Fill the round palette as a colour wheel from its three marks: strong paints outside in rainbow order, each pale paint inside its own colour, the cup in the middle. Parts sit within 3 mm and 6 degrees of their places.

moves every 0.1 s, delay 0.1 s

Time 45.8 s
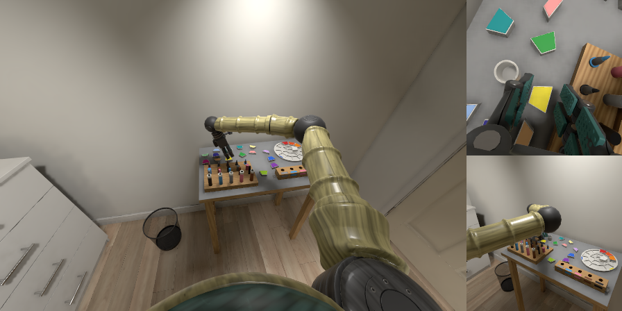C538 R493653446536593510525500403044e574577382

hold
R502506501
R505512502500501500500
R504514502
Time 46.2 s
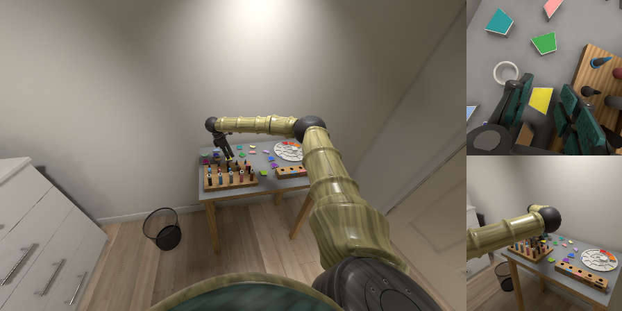C538 R493655446536593510525500403044e574577382

R501511501
R500507499
R500503499500500499482
hold
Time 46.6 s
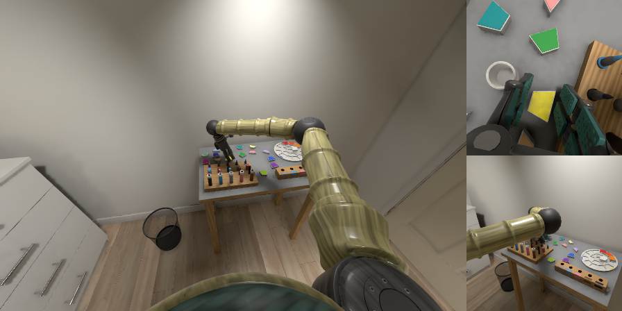C538 R494659447536593509525500403044e574579382

R499499500500500500500
hold
R500498499
R500492499e502501500
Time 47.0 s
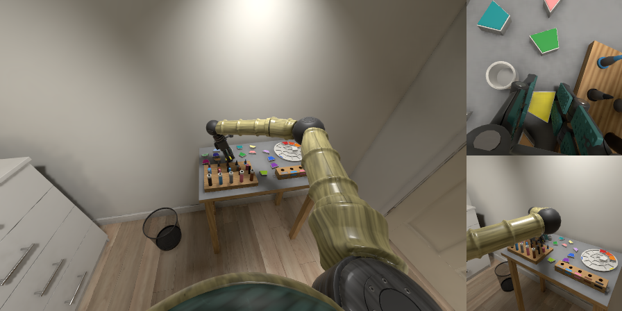C538 R494659447537593509525500403034e574579382

R503485500500499500490
R520481502500496500500
R540481505499492500500e537489490
R557484507498488500500e550492485
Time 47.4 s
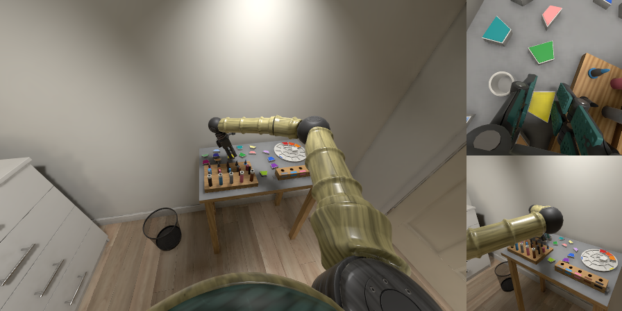C538 R500653447536593511529500404034e578577382

R566488508498486500500e557495480
R568490508498485500500e556496478
R568493507498485499500e553499476
R568494508499486499500e550496474
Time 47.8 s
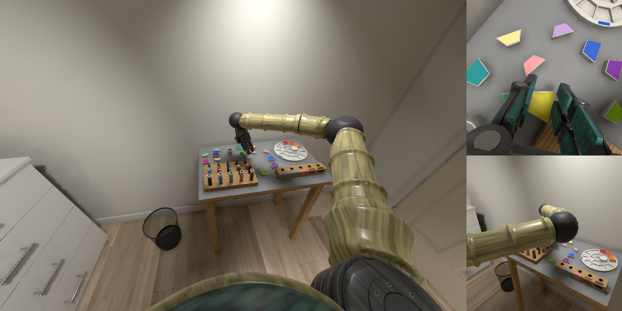C538 R528648451534593516549497413034e601574374

R568496508499485499500e547499473
R568496508499485499500e547503470
R568497507499485499500e544504469
R569499508499485499500e540503469
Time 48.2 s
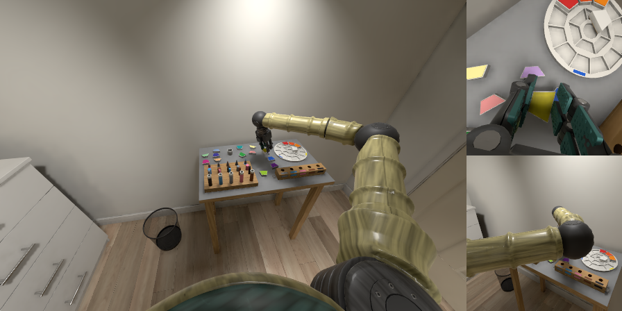C538 R558647455531593521567495426034e622575362

R568500508499485499500e536505470
R568499508499485499500e534505469
R568501507500485498500e532505468
R566503507500485498500e527506472
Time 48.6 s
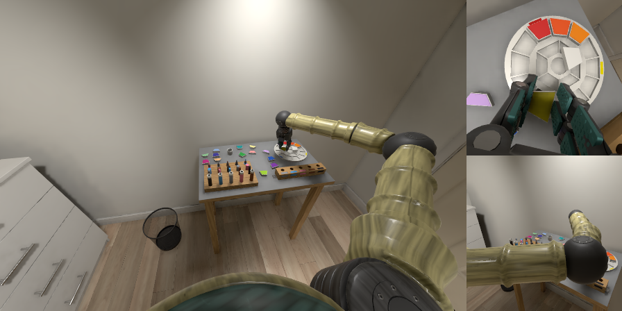C538 R588646459527593526582492443034e639576348

R563504507500486499500e524506473
R554506506500488499500
R542507504500491499500
R525507502500494499500
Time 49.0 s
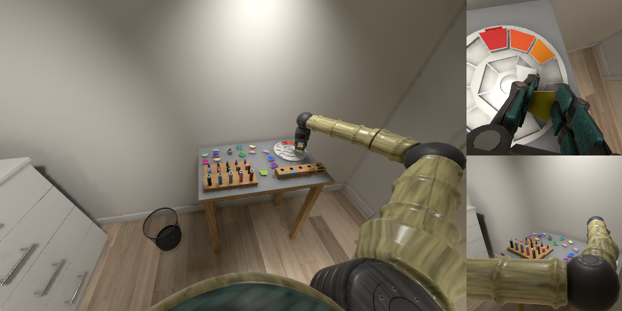C539 R614650461523592530591490460034e648578337

R510506500500497499500
R501501498
R496497497501500499500
hold
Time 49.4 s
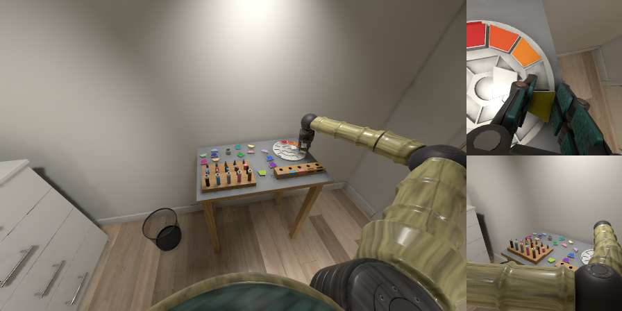C539 R616653460522592531593490464034e646579332

R494496497
hold
hold
R495498498
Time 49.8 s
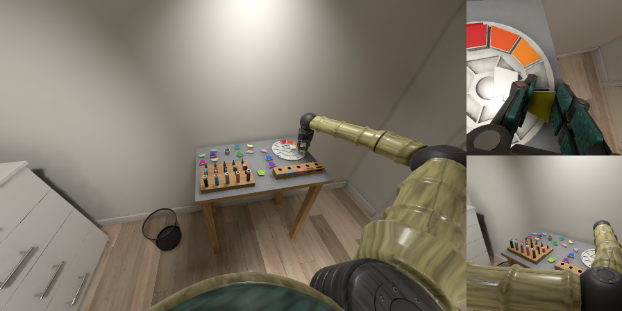C539 R612652459522592532593490464034e644579330

R494498498
R494499498
R496500498
hold
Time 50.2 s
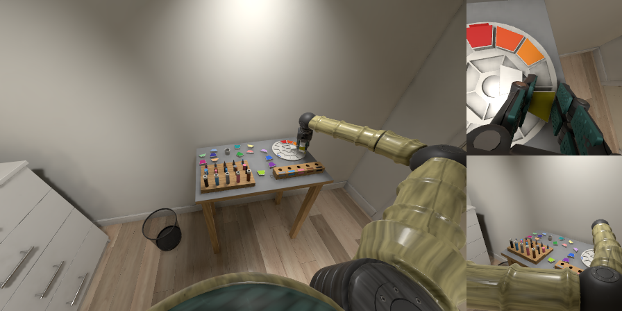C539 R611651459523592532593490464034e644579330

hold
hold
R503503501
R506505503
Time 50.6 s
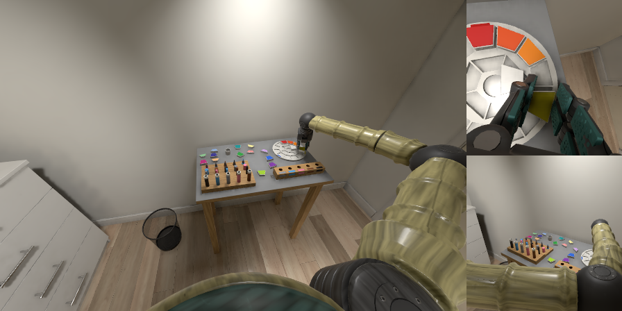C539 R613651459523592532593490464034e646579331

R505509502500499500500
R502511500
R500510499
R500508500
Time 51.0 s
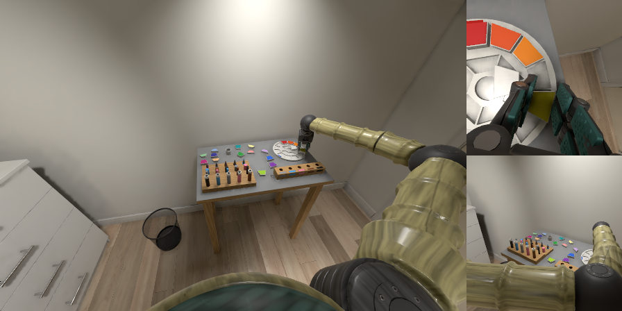C539 R615654460523592532593489464034e646579332

R498505500
R496502500500500501500
R498503500501500505500
R501505499503500508500
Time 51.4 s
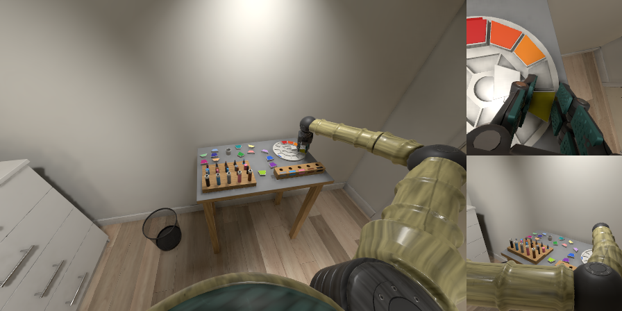C539 R615656461522592532593491464034e646579333

R502504498503500508500
R501503498
R500503499500500501500
hold
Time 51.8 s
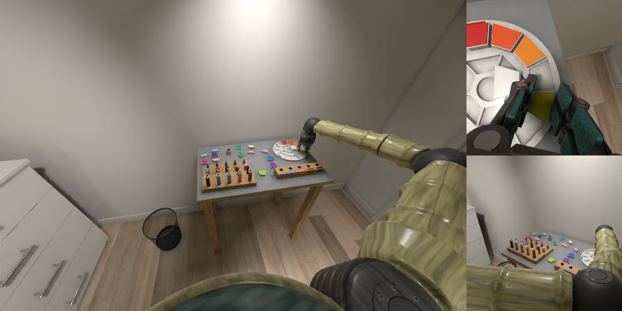C539 R616657461514593535593500464034e649580330

hold
R500503500499500501510
R500503500499500500506
R500502500500500500500
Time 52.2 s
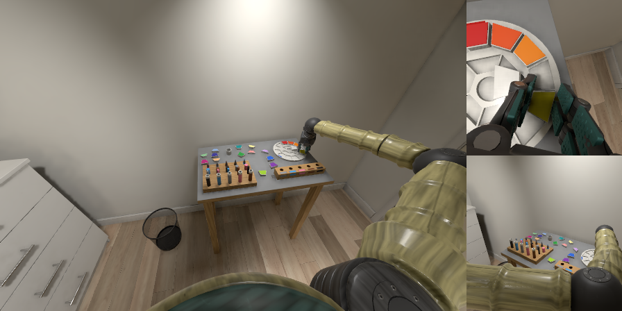C539 R617657461513593535593500464042e650580330

hold
R500497499
R499489499
R490482494500503500500
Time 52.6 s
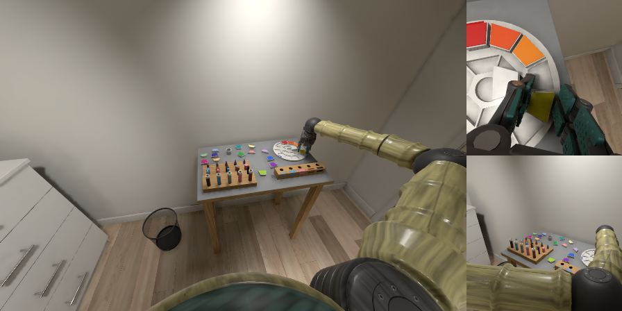C539 R617657461513593535593500464040e650580330

R475478484500510500500
R460480474500516499504
R448484467499521499500
R441488463499524499500
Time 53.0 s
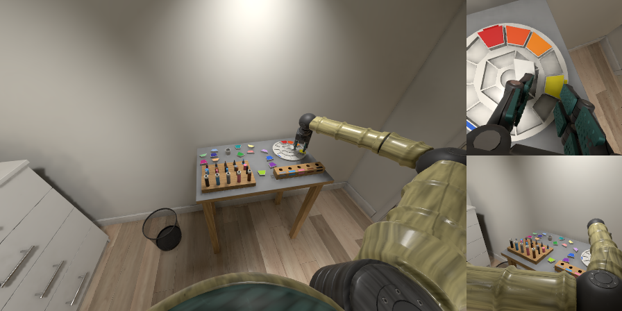C539 R604649453519593533586501448044e648579328

R440491461499525499500
R440494461499525499500e486500519
R440497461499525499500e483502521
R441501462498525499500e480499523
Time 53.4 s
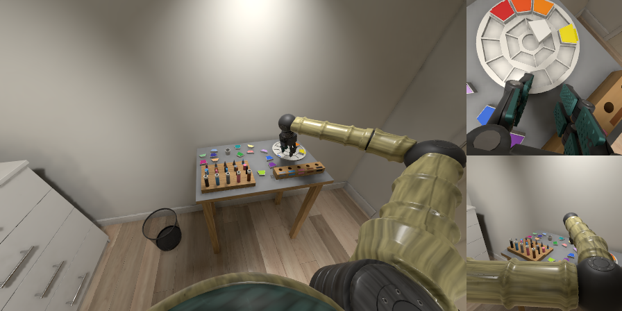C539 R579645436530592524561501421044e642577335

R443502463498525500500e478498524
R445505464499525500500e478501523
R448508465499524500500
R456512470499522500500
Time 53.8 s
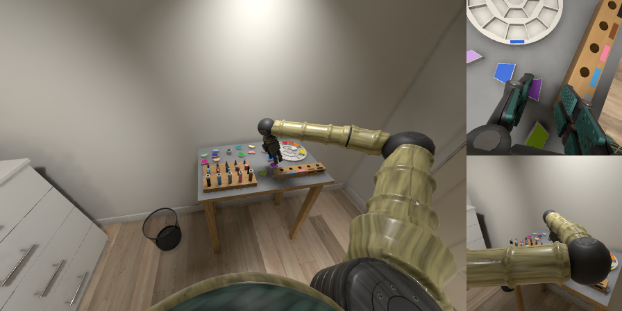C539 R558645422537592512529501404044e637576348

R466514477499518501500
R479515484499513501500
R488514491499507501500
R491508495499503500500
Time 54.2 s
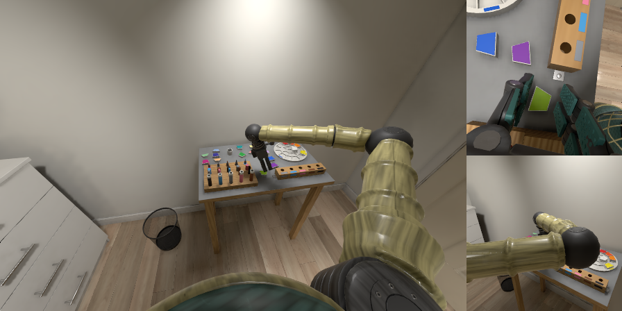C539 R546651413538593503506501400044e629576356

R495502497
hold
hold
hold
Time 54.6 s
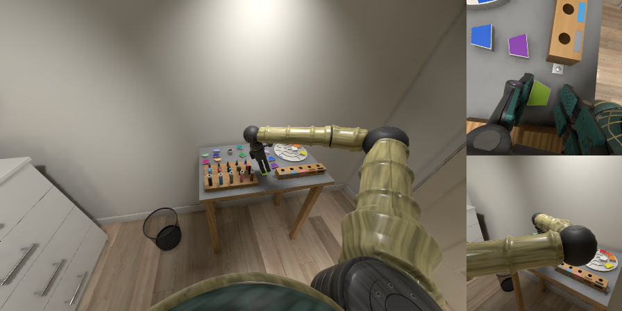C538 R545652413538592502504500400044e628576358

hold
hold
R500499499
R503501501
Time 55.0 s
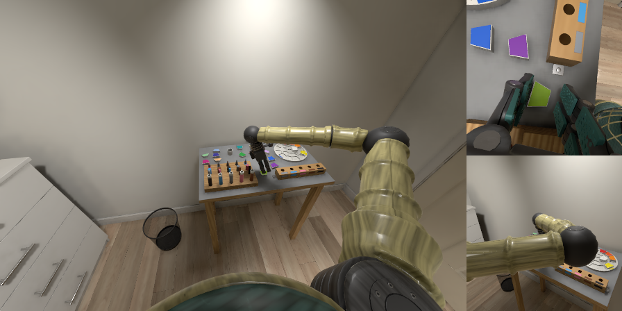C538 R546652413538593502504500400044e628576358

R504502502
hold
hold
R501507499
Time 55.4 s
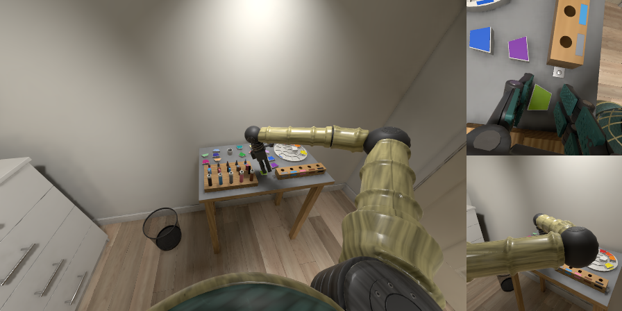C538 R547653413538593502504500400044e629576357

R503514500500501500500e502509499
R503516500e500508500
R501512500e499505501
R499506499e500501500
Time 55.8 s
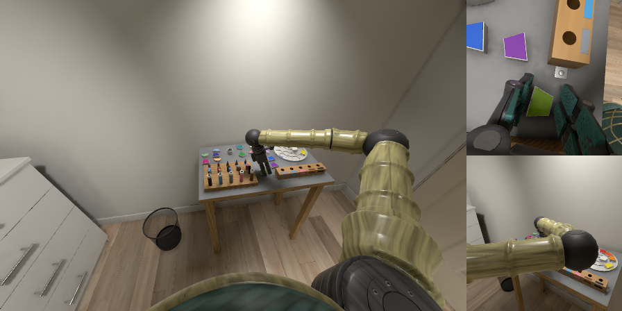C539 R548658414538593501503500400044e628578357

R499502499500500500482
hold
hold
hold
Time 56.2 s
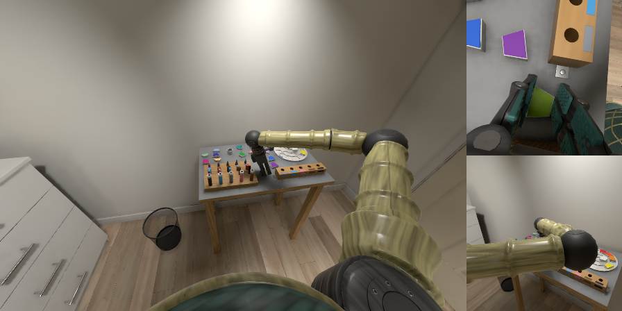C538 R548659414538593501503500400034e628578358

R499499499
R499493499
R500485500500501500500
R506474503501507500500
R514466507501515500500
